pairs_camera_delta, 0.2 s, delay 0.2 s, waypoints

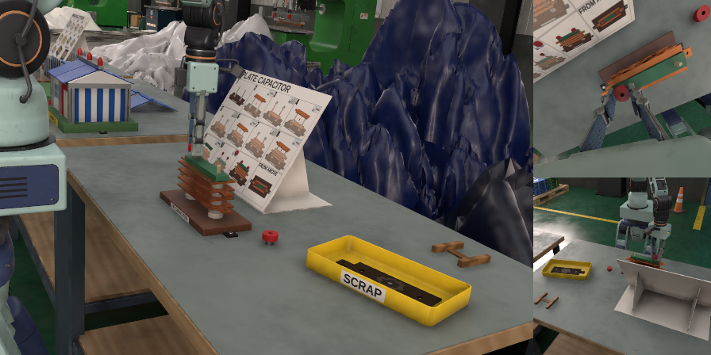R -156 -73 1295, -9 95 29, 30 31 -90, 28. Base. Camera 457, 9 -95 -29

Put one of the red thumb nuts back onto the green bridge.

position x=-1 y=+1 z=+0 rotation rx=-4.8 ry=+50.4 rz=+15.7 grip=-28 | base forward=+0 left=+0 turn_left=+0.0
